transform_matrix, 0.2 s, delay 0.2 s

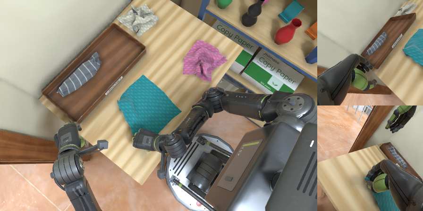R 384 118 20, 8 3 -100, 93 37 9, 4, tips 15 39 123, 21 57 125, 4 57 124, -13 57 122, -28 58 109. L 571 225 151, 6 -2 -100, -90 43 -6, 35, tips 15 -22 125, 21 -72 126, 4 -72 125, -12 -72 122, -27 -74 109. Base. Camera 297 136 933, 14 -21 -97, -81 -59 1
right matrix: -0.367 0.927 0.082 0.384 0.930 0.365 0.035 0.118 0.002 0.089 -0.996 0.020; gripper: 0.004; thumb: 0.015 0.039 0.123; index: 0.021 0.057 0.125; middle: 0.004 0.057 0.124; ring: -0.013 0.057 0.122; little: -0.028 0.058 0.109
left matrix: -0.429 -0.902 0.058 0.571 -0.903 0.428 -0.022 0.225 -0.005 -0.062 -0.998 0.151; gripper: 0.035; thumb: 0.015 -0.022 0.125; index: 0.021 -0.072 0.126; middle: 0.004 -0.072 0.125; ring: -0.012 -0.072 0.122; little: -0.027 -0.074 0.109
base: 0.000 0.000 0.000

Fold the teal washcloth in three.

right matrix: -0.367 0.927 0.082 0.384 0.930 0.365 0.035 0.118 0.002 0.089 -0.996 0.021; gripper: 0.016; thumb: 0.015 0.031 0.125; index: 0.021 0.063 0.125; middle: 0.004 0.063 0.125; ring: -0.013 0.063 0.122; little: -0.027 0.065 0.109
left gripper: 0.034; thumb: 0.015 -0.021 0.125
